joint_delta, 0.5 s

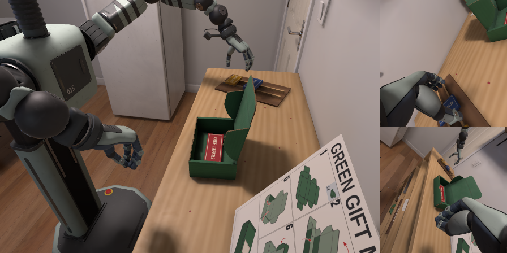R joints 166 74 33 126 52 -23 -89, 405 -260 1031, 9 -1 -100, 56 83 4, 0, tips 11 36 103, 19 41 105, 4 43 105, -11 42 102. L joints 132 48 40 82 37 -20 -69, 601 326 1013, 2 0 -100, -93 37 -2, 68, tips 12 1 104, 17 -80 105, 3 -80 106, -10 -80 102. Torso joints 703. Base. Camera 632 -587 1399, -20 77 -60, 97 22 -4

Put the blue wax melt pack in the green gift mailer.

R517515501512517501501500t500502499i500498499m500499499r500500500 L514510499520506509501501t500500500i500500500m500500500r500499500 B537505501
